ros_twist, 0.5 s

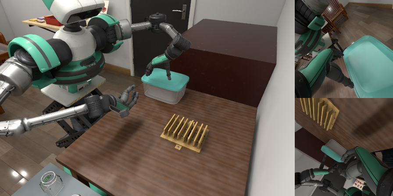R 364 -8 993, 0 97 24, 2 24 -97, 24, tips 15 27 124, 23 66 125, 6 67 125, -10 40 66, -21 39 60. L 368 228 958, -1 0 -100, 100 0 -1, 96, tips 15 10 124, 21 -104 125, 4 -104 125, -12 -105 122, -28 -101 104. Base. Camera 740 -557 1427, -40 71 -58, 87 49 0

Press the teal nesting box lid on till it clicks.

right_twist: {linear: {x: 0.000, y: 0.000, z: 0.000}, angular: {x: 0.00, y: 0.00, z: 0.00}}
right_gripper: {position: 0.024}
right_thumb: {thumb_x: 0.000, thumb_y: 0.000, thumb_z: 0.000}
right_index: {index_x: 0.000, index_y: 0.000, index_z: 0.000}
right_middle: {middle_x: 0.000, middle_y: 0.000, middle_z: 0.000}
right_ring: {ring_x: 0.000, ring_y: 0.000, ring_z: 0.000}
right_little: {little_x: 0.000, little_y: 0.000, little_z: 0.000}
left_twist: {linear: {x: -0.001, y: 0.033, z: 0.029}, angular: {x: 0.01, y: 0.00, z: -0.03}}
left_gripper: {position: 0.096}
left_thumb: {thumb_x: 0.000, thumb_y: 0.000, thumb_z: 0.000}
left_index: {index_x: 0.000, index_y: 0.000, index_z: 0.000}
left_middle: {middle_x: 0.000, middle_y: 0.000, middle_z: 0.000}
left_ring: {ring_x: 0.000, ring_y: 0.000, ring_z: 0.000}
left_little: {little_x: 0.000, little_y: 0.000, little_z: 0.000}
cmd_vel: {linear: {x: 0.000, y: 0.000}, angular: {z: 0.000}}
